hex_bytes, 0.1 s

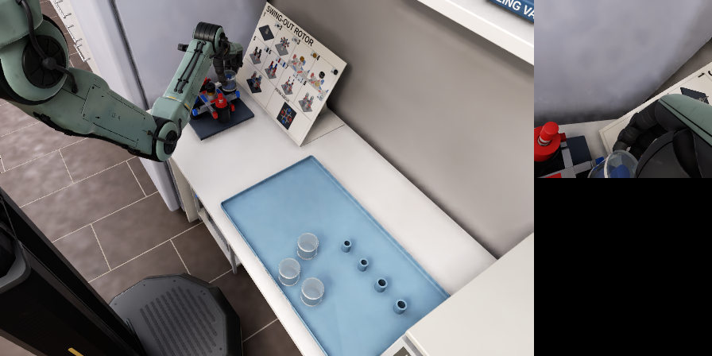R -145 822 1085, 2 100 3, 28 -4 96, 43, tips 19 24 148, 31 85 150, 8 87 149, -13 51 67. Base. Camera 949, -1 79 62, 100 2 0

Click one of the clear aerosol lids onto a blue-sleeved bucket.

8038107B5800800800BD17F376681A80D84C81980084080D800800800800800800
